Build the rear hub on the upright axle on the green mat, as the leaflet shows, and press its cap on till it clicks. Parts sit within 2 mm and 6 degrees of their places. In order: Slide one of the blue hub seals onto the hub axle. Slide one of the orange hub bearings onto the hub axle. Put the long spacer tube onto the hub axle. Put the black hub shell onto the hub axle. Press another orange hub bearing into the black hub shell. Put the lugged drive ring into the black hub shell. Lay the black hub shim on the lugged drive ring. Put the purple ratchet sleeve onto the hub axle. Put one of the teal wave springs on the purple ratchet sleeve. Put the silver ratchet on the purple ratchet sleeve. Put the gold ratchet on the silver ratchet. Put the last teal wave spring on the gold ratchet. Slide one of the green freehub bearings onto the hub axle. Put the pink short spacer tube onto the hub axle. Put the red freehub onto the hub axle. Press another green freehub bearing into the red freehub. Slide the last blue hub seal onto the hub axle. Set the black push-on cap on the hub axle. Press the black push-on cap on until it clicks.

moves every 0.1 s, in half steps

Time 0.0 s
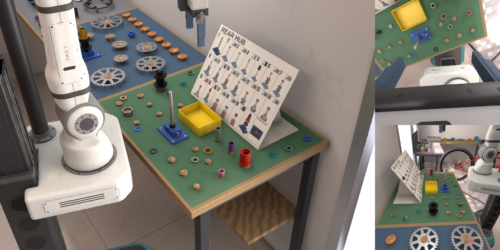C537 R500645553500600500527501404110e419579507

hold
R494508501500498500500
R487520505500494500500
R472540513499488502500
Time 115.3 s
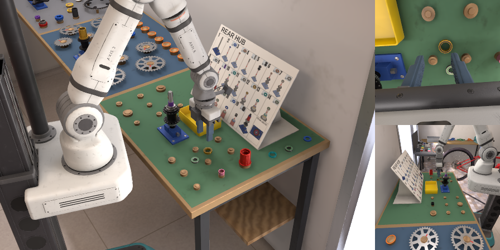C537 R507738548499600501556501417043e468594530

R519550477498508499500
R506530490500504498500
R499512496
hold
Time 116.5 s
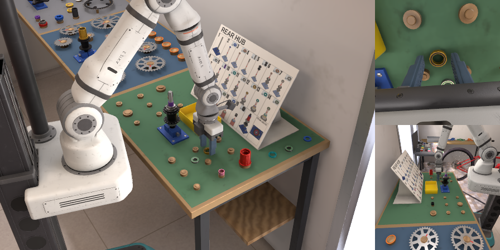C537 R508749546500600500554500416043e479603532

R500516500
hold
hold
R500498500500500500477
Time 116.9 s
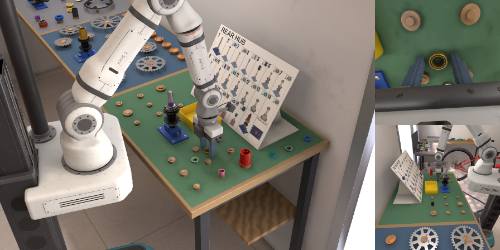C537 R508751546500600500554500416043e480604533

hold
hold
hold
hold
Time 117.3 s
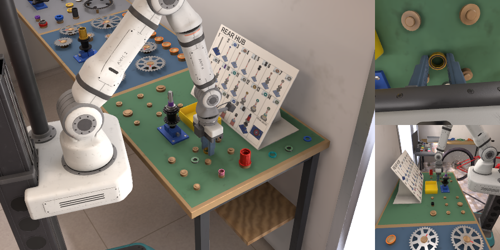C537 R509751546500600500554500416028e480604533

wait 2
R500488500
R500472500
R498442500
R496418501
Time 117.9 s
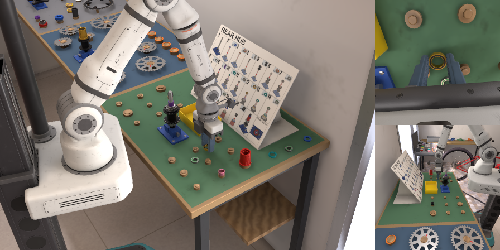C537 R508745546500600500554500416028e476600531

R486404510500496500500
R472402521500492500500
R457408535500490500500
R444418547500486500500
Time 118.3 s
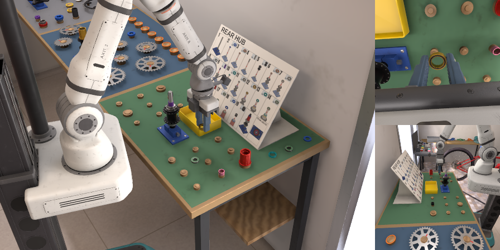C537 R503725551501600500557500418028e457588526

R437428553500484500500
R436430555500484502500
R434432556500484502500
R436434555500484502500
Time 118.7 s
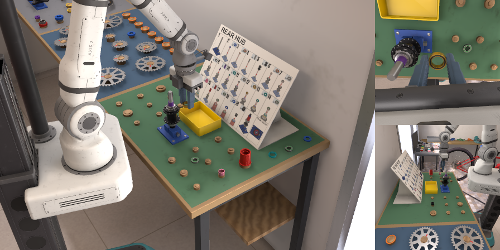C537 R490710562500600500566500425028e440582523

R439444552500484502500
R446456547500486502500
R461488534500490500500
R478520520
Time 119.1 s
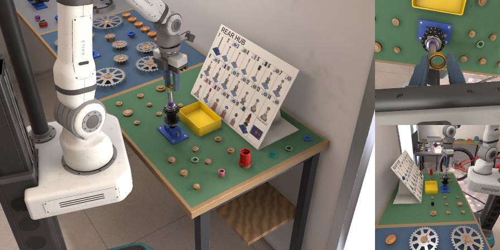C537 R479701570500600500573500432028e431580520

R492546508
R499554502
R498550500
R500538500
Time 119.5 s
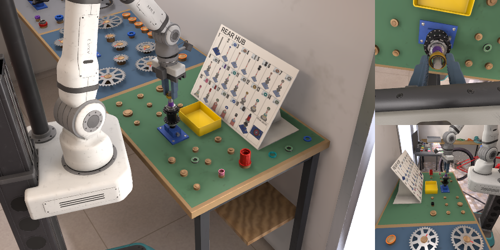C537 R478711572500600500574500432028e436582526

R500522500
hold
hold
hold
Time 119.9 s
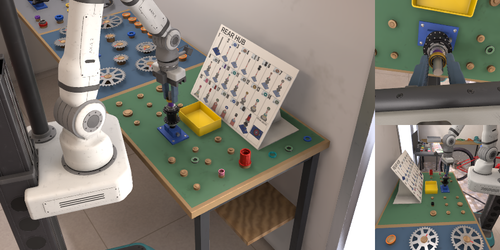C537 R477714572500600500574500432028e438583528

R500500500
R500506500
R500510500
R500512500
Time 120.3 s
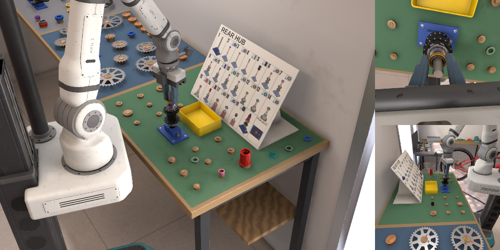C537 R478716572500600500574500432028e439583529

R500512500
R500512500
R500510500
R500510500
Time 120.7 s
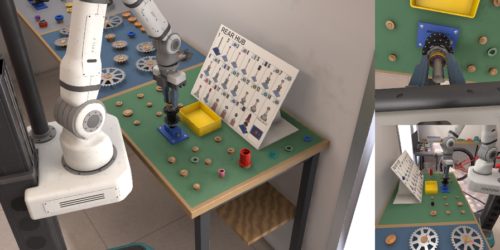C537 R478718572500600500574500432028e440584531

R500510500
hold
hold
R500500500
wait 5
R500500500500498500510
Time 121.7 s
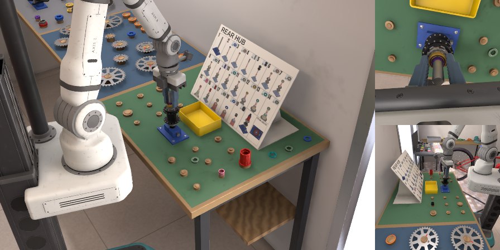C537 R478719572500600500574500432028e441584531

hold
hold
hold
R502492500500500500503
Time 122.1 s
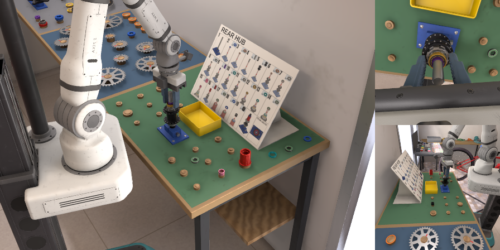C537 R478719572500600500574500433038e441584532

R502480501
R510474508
R525478518
R549494516502496500500
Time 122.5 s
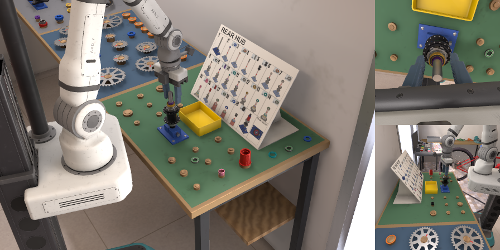C537 R480715574500600500574500433041e440584530

R577512503504490499500
R593524483504486499500
R600528471503484497500
R600528463505484497500
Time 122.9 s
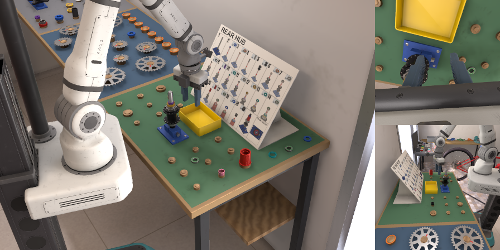C537 R498719572501600503580501440041e451588533

R597530459505484497500
R596530455505482497500
R596530455505482495500
R596530453505482495500
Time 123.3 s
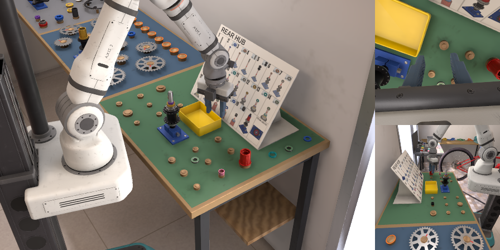C537 R518725563502600507587502450041e465593531

R596530453505482497500
R596532453505482497500
R596532453505482497500
R594534454505482497500
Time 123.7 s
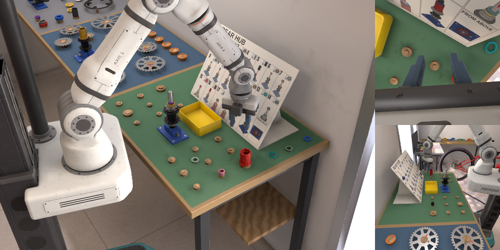C537 R538732553503599512593502462041e480602527

R594534456505482495500
R590536457505484495500
R584538458505484497500
R566536467503486497500
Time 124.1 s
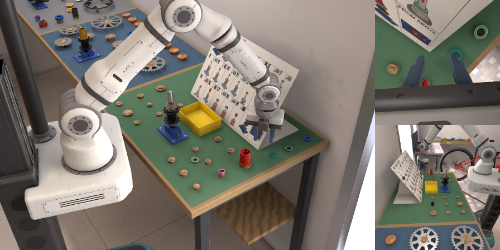C537 R555738545503599515596501473041e493613521

R542530479501490498500
R518520491
R505508497
hold
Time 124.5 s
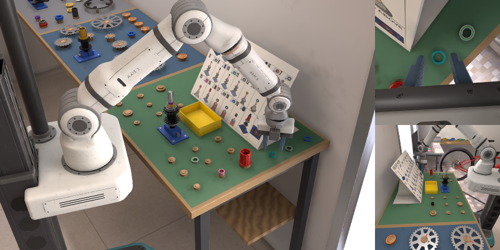C537 R563744541503599517598500479041e498618520

R500498500
hold
R500508500
R500520500
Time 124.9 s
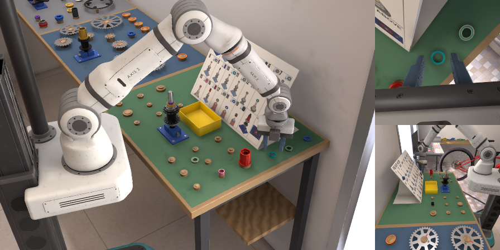C537 R563745541504599517598500478041e498618520

R500530502
R500532502
R500524500
hold
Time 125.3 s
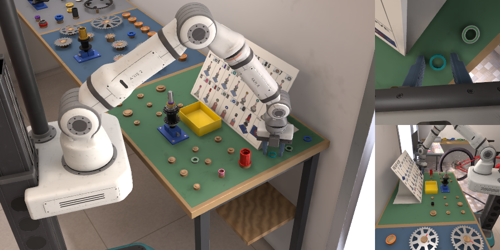C537 R563751542503599517598500478041e500622520

hold
R500500500502500500480
hold
hold
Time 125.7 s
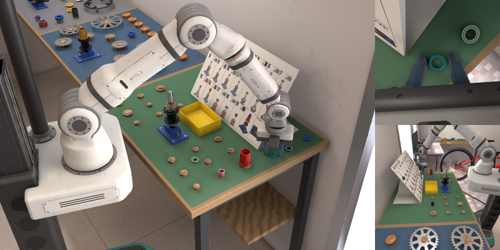C537 R563751542504598518598500478031e501622520

hold
hold
hold
R500498500
R498484500
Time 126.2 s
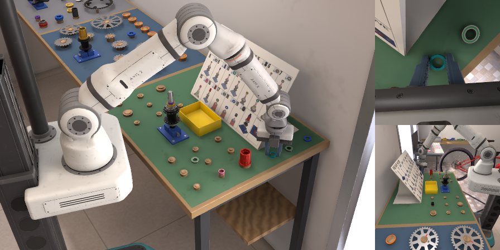C537 R563750542504598517598500478026e500622520

R494470501
R473454509
R449446519
R427442529
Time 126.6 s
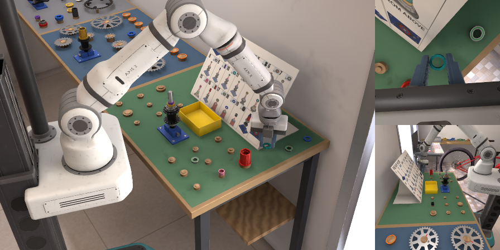C537 R558742543504598518598500478026e494615521

R411442533
R405444534
R404444535
R406446536
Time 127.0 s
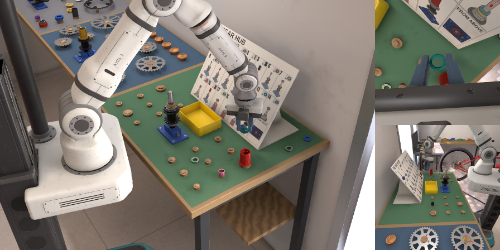C537 R537729551504598517598500478026e479601523

R406446536
R406446536
R404446535
R404448535
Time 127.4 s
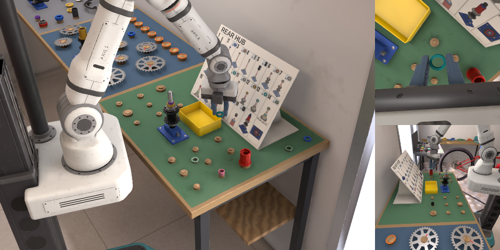C537 R517718558504598517598500478026e461590524

R405448534
R408450536
R410452535
R413458532
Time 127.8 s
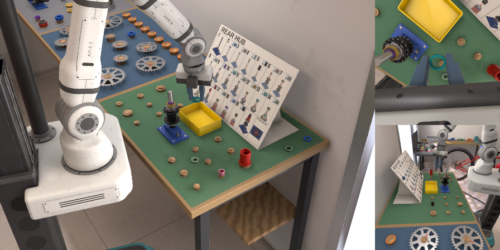C537 R497708566504598517598500478026e443583522

R417462531
R421468530
R425474529
R439494521
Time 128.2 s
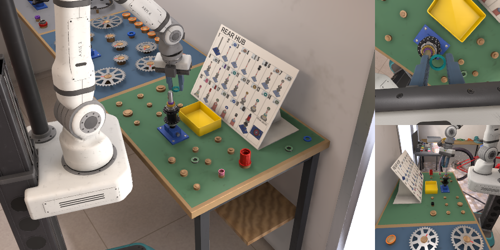C537 R481702572504598517598500478026e430580516

R461514516
R482538509
R495552503
R500552500
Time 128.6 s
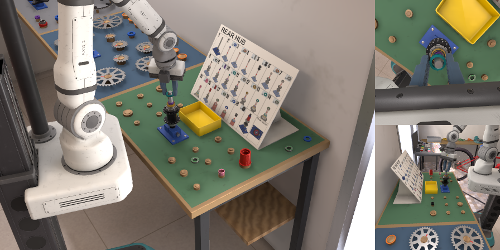C537 R477710573503598517598500478026e432580520

R502540500
R500520500
R500506500
hold
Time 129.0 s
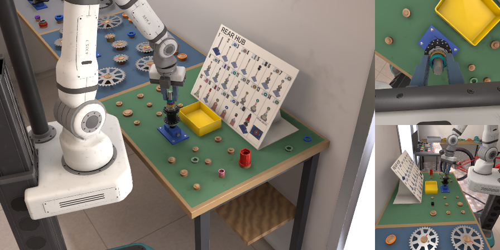C537 R478714573504598517598500478026e436581523

hold
R500500500
R500504498
R500510498
R502512500
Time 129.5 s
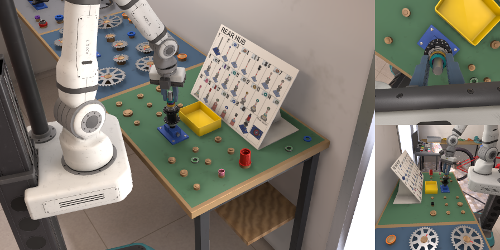C537 R478715573504598517598500478026e436582524

R502512501
R500508500
hold
hold
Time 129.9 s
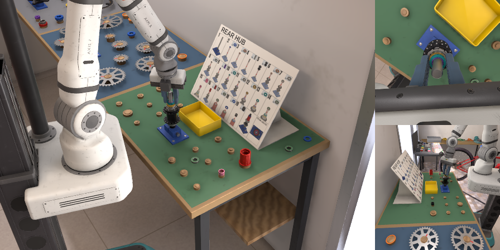C537 R478716573504598517598500478026e438582525

hold
hold
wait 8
R500500500500500500510
R500500500500500500509
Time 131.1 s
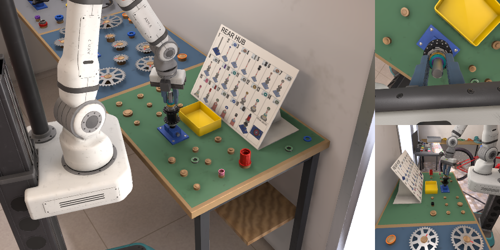C537 R478716573504598517598500478028e438582525

hold
hold
R500496500500500500505
R500484498
R500474492
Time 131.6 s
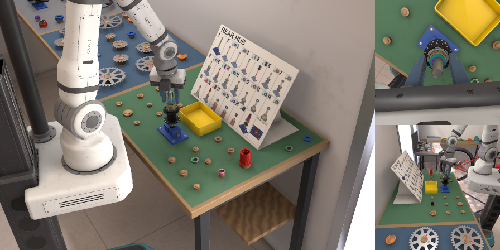C537 R478715573503598517598500478040e437582524

R498476474500502500500
R498490451498506500500
R516512424495522503500
R536532406491538504500
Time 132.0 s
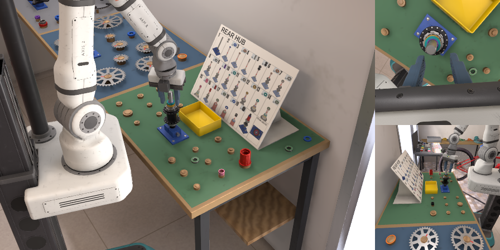C537 R478713563504599516596501472040e433580519

R556548401489552507500
R565556405489558507500
R566568411487560507500
R559578421487558507500
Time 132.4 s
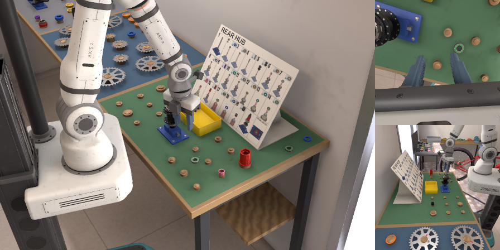C537 R489722546503600509581502442040e448584520

R543588442489552507500
R528588462491542504500
R514568482494526501500
R507544494496514501500
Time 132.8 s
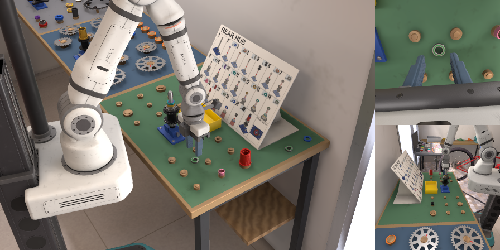C537 R497741535500600501556501417040e469594524

R501520498
hold
hold
R498500500
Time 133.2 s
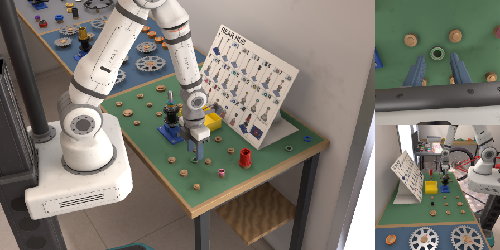C537 R498744535500600500554500416040e472596525

R500512500
R500526500
R500534500
R500530500
